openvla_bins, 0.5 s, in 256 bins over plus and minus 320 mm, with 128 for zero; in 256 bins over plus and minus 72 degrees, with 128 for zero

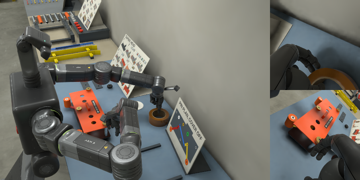R -99 186 1292, -1 83 56, -53 -48 70, 44, tips 15 17 124, 24 76 125, 6 76 125, -10 40 66, -22 39 59. L 142 114 1644, -2 93 36, -5 36 -93, 30, tips 15 -24 125, 24 -70 125, 6 -69 125, -10 -40 66, -21 -39 60. Base. Camera 1063, 1 -83 -56

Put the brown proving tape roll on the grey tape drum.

128 128 128 128 128 128 117 128 128 128 128 128 128 128 128 128 128 128 128 128 128 128 128 129 128 128 128 128 7 128 125 128 128 131 128 128 131 128 128 128 128 128 128 128 128 128 128
